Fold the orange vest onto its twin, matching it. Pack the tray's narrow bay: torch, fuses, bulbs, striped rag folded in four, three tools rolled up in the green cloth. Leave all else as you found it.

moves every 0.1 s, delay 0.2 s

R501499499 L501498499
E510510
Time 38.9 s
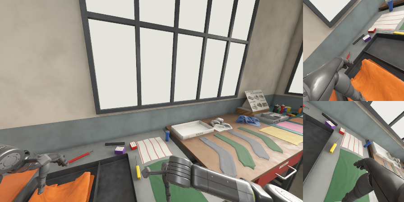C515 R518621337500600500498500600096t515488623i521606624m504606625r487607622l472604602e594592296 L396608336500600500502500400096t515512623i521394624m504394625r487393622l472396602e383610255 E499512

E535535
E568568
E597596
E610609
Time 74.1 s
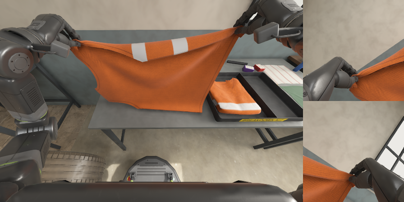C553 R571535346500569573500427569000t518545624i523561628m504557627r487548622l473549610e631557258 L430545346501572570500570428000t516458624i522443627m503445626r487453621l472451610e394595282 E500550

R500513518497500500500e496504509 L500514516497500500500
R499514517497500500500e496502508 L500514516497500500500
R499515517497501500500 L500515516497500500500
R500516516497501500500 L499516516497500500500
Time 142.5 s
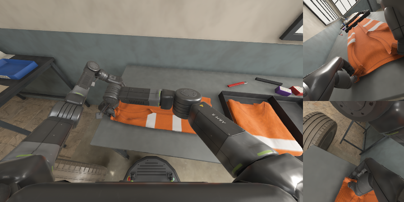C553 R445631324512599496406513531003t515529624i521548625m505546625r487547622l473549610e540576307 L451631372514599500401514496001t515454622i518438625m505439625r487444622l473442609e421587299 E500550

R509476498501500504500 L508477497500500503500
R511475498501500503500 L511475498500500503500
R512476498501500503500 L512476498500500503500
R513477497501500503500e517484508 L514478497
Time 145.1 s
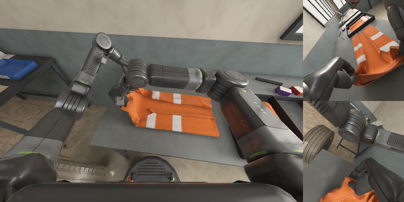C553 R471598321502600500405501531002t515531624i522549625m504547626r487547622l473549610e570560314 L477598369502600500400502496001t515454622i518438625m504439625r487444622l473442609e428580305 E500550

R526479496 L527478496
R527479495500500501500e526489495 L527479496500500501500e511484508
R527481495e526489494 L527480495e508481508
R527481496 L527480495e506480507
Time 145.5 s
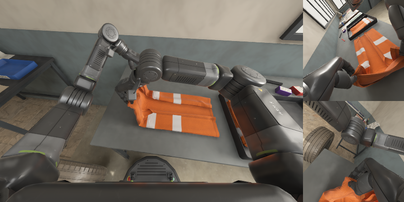C553 R480589319500600500405500531002t515531624i522549625m504547626r487547622l473549610e579557313 L487589367500600500400500496001t515454622i518438625m504439625r487444622l473442609e434576308 E500550

R527482496 L527481495e509480508
R528482496 L528482496e513483507
R528482495 L528482496
R528483495 L529483495
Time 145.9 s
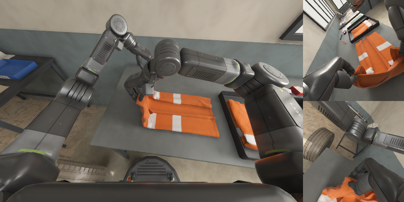C553 R491582318500600500405499531002t515531624i522549625m504547626r487547622l473549610e589553310 L498582366500600499400500496001t515454622i518438625m504439625r487444622l473442609e436569311 E500550

R529484495 L528484495
R529485495 L529485495
R529486495 L529486495
R528487496 L529486495
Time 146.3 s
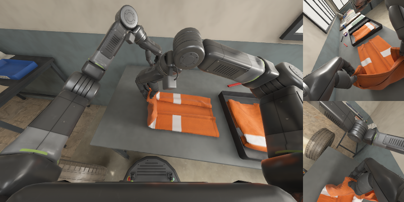C553 R503576317499600501405499531002t515531624i522549625m504547626r487547622l473549610e599550306 L509576365500600500400500496001t515454622i518438625m504439625r487444622l473442609e443564313 E500550

R525489496 L525488495
R521490496 L521490496
R515493496 L515493497
R510495497 L511495497e507491501
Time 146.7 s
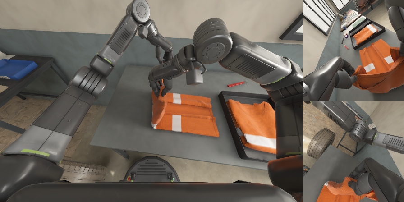C553 R513571315499600500405499531002t515531624i522549625m504547626r487547622l473549610e609549300 L520571363500600499400500496001t515454622i518438625m504439625r487444622l473442609e452559314 E500550

R505497498 Ll500501500e502492501
L501497499
L498499499500500500500
hold
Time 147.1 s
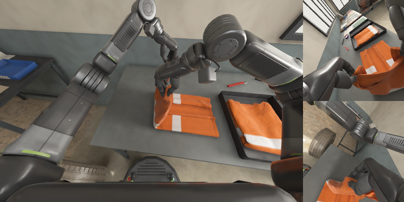C553 R517570315500600500405500531002t515531624i522549625m504547626r487547622l473549610e613549297 L524570363500600500400500496001t515454622i518438625m504439625r487444622l473443609e455556314 E500550

hold
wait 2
R498498499 L498498499
hold
hold
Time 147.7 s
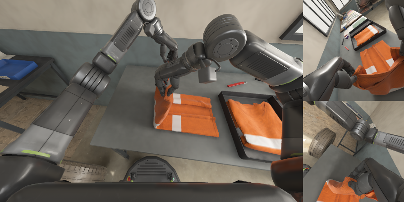C553 R517570315500600500405500531002t515531624i522549625m504547626r487547622l473549610e613549297 L524570363500600500400500496001t515454622i518438625m504439625r487444622l473443609e455556314 E500550

R498499499 L498499498
hold
hold
hold
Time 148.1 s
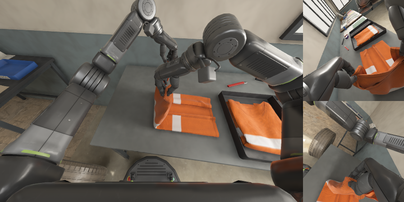C553 R517570315500600500405500531002t515531624i522549625m504547626r487547622l473549610e612549297 L524570363500600500400500496001t515454622i518438625m504439625r487444622l473443609e454556314 E500550

R498499499 L498499499
R496499499500499500500 L496499499 B500499498
R493499499 L492499499500499500500 B500497496
R491499499500498500500 L488498499 B500495494
R489499499 L485498500500498500500 B500494492
R486499499500498500500 L482499500500498500500 B500493490
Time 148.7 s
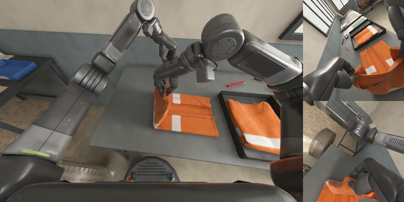C553 R516570315500600500405500530002t515531624i522549625m504547626r487547622l473549610e612549298 L523570363500600500400500496001t515454622i518438625m504439625r487444622l473443609e454557315 E500550

R482499499500498500500 L478499500500497500500 B501491489
R479499499500497500500 L475499499500497500500 B501490487
R478499499500497500500e480496512 L473499499500497500500 B500489486
R476499498500496500500e479494512 L470499499500497500500 B500488484
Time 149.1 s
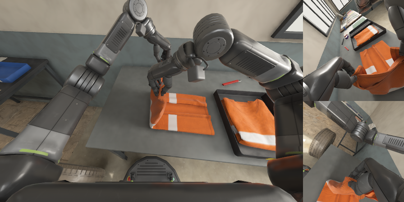C554 R505574313500600500404500528002t515531624i522549625m504547626r487547622l473549610e601553299 L511574361500600500400500494001t515454622i518438625m504439625r487444622l473443609e443564313 E500550

R473498497501496500500 L467498498500496501500 B500487483
R472499497501496500500 L466498498500496501500 B500486481
R471499497500496500500 L463499497500496500500 B501485480
R470499496500495500500 L462499497500496500500 B501485480
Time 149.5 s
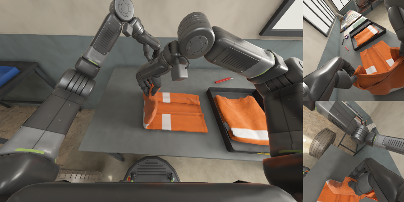C553 R497572315500600500403500524002t515531624i522549625m504547626r487547622l473549610e594549305 L500572364500600500401500490001t515454622i518438625m504439625r487444622l473443609e434564315 E500550

R469499496500495500500 L461499497500495500500 B500484479
R468499495500495500500 L460499495500495500500 B500484478
R468498494500496501500 L460498493500495500500 B501484478
R468499494500496501500 L460498494500495500500e470502488 B501484479
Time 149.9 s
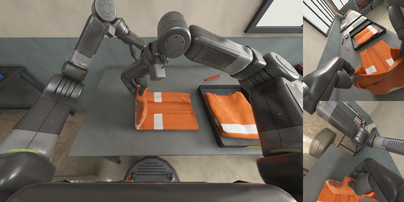C553 R485571312500600500402500517002t515531624i522549625m504547626r487547622l473549610e583547308 L485571360500600500401500483001t515454622i518438625m504439625r487444622l473443609e424566309 E500550

R468499494500495500500 L459499494499495500500 B500483479
R469499493501495500500 L460499493500496501500 B500483478
R470499492501495500500 L463499491500496501500 B500484479
R472499492500496500500 L464499492500496500500 B500485480
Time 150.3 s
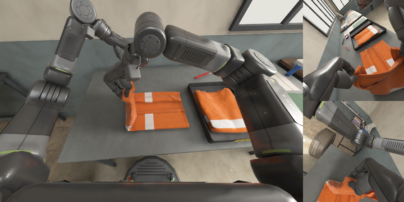C553 R467570311500600500401500512002t515531624i522549625m504547626r487547622l473549610e566545311 L465570360500600500403500478001t515454622i518438625m504439625r487444622l473443609e407566306 E500550

R472499493500496500500 L464499492500495500500 B500485480
R474498493500496501500 L467499492500496500500 B501486481
R475498492500496501500e476496499 L469498491500496501500 B501487482
R478499493500496501500 L472498492499496501500 B500488484
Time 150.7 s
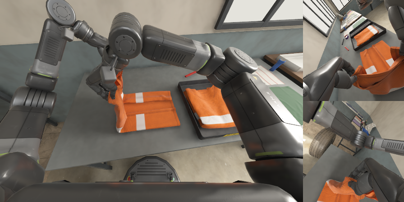C553 R459573310500600500400500507002t515531624i522549625m504547626r487547622l473549610e558547313 L454573358500600500404500472001t515454622i518438625m504439625r487444622l473443609e401571301 E500550

R479499492501497500500 L473499492499497500500 B500489485
R482499492501497500500 L477499491500497500500 B500490487
R484498493500497500500 L480499492 B501491488
R487499495 L483499494500498500500 B501492490
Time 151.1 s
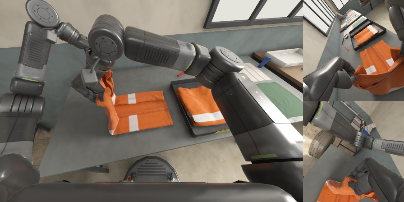C553 R449571307500600500400500499002t515531624i522549625m504547626r487547622l473549610e548543315 L440570355500600499406500465001t515454622i518438625m504439625r487444622l473443609e394569294 E500550

R490499496500498500500 L486498496500498500500 B500494492
R492499496 L490498496 B500495494
R494498496 L493498495 B500497495
L497499497500499500500
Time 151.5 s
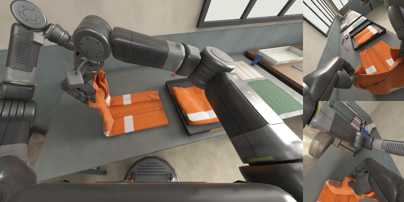C554 R443577303500600500400500496002t515531624i522549625m504547626r487547622l473549610e542549310 L433577351500600499407500463001t515454622i518438625m504439625r487444622l473443609e389575288 E500550

R500499499 L499499499
hold
hold
hold
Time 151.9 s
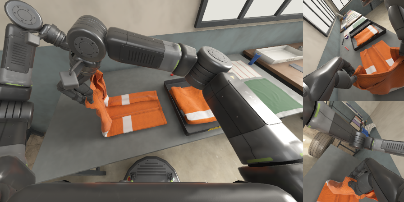C554 R440577302500600500400500496002t515531624i522549625m504547626r487547622l473549610e539549310 L430577350500600499408500462001t515454622i518438625m504439625r487444622l473443609e387575287 E500550

hold
hold
hold
hold
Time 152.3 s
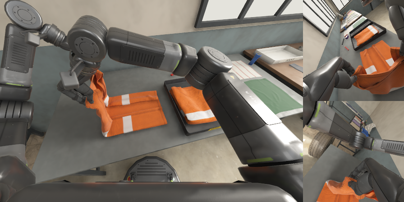C554 R441577302500600500400500496002t515531624i522549625m504547626r487547622l473549610e540549310 L430577350500600499408500462001t515454622i518438625m504439625r487444622l473443609e388575287 E500550

hold
hold
R505499499 L504499500
R509500500e509495501 L509500501
R514502502500500501500e517491502 L514501502500500501500
